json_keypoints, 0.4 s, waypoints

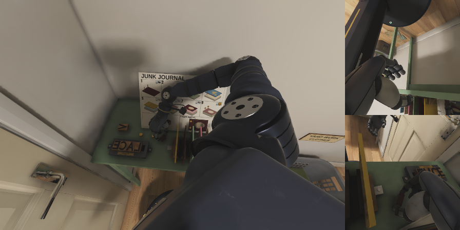R 346 -262 36, -21 2 -98, 8 100 0, 16, tips 15 24 124, 15 66 125, 6 44 72, -10 41 64, -21 39 58. L 143 88 -29, 41 -91 5, 44 25 86, 50, tips 15 -14 124, 21 -79 125, 4 -79 125, -12 -80 122, -27 -82 109. Base. Head -49 54. Camera 98 -55 663, 39 -44 -81, -75 -66 0
{"right": {"points": [370.8, -263.7, 153.2, 344.6, -279.5, 35.8, 347.4, -243.7, 35.8], "thumb": [15.2, 24.0, 124.0], "index": [15.5, 65.9, 125.1], "middle": [6.5, 43.9, 71.7], "ring": [-9.9, 40.7, 63.9], "little": [-21.3, 38.8, 57.6]}, "left": {"points": [93.6, 197.3, -34.8, 158.5, 96.9, 1.5, 128.0, 79.6, -58.8], "thumb": [15.1, -14.3, 124.5], "index": [21.0, -79.1, 125.5], "middle": [4.1, -79.0, 125.4], "ring": [-12.4, -80.2, 121.6], "little": [-27.5, -82.0, 109.2]}, "base": [0.0, 0.0, 0.000], "head": [-0.854, 0.944]}

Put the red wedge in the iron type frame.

{"right": {"points": [375.5, -247.7, 193.5, 351.1, -261.1, 76.3, 350.4, -239.6, 75.9], "thumb": [16.2, 41.4, 120.2], "index": [17.4, 50.3, 120.3], "middle": [6.5, 44.0, 67.1], "ring": [-9.9, 40.7, 59.7], "little": [-20.4, 39.7, 53.8]}, "left": {"points": [94.0, 197.8, -34.6, 158.3, 97.1, 2.4, 128.3, 79.9, -58.6], "thumb": [15.2, -13.8, 124.5], "index": [21.0, -79.1, 125.6], "middle": [4.1, -78.5, 124.9], "ring": [-12.5, -80.2, 121.6], "little": [-27.3, -82.4, 109.1]}, "base": [0.0, 0.0, 0.001], "head": [-0.853, 0.944]}
